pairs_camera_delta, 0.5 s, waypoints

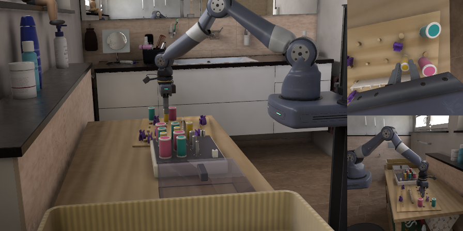R -34 -23 1863, 3 97 23, -10 -23 97, 22. Base. Camera 1256, -3 -97 -23

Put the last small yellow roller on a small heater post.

position x=+6 y=-73 z=-67 grip=-6 | base forward=+0 left=+0 turn_left=+0.0
